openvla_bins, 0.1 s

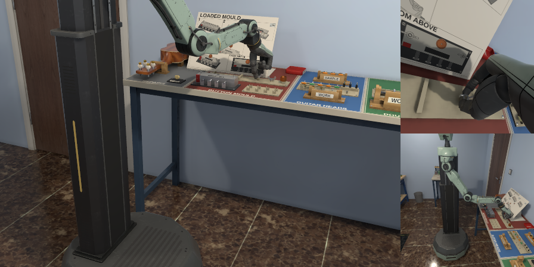R 270 -274 1972, -2 92 39, 72 -26 64, 0, tips 20 43 148, 22 72 150, 8 52 86, -13 48 75. Base. Camera 555, 2 -92 -40

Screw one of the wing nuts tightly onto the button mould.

128 120 125 128 123 126 0 128 128 128 128 128 128 128 128 127 128 128 128 128 128 128
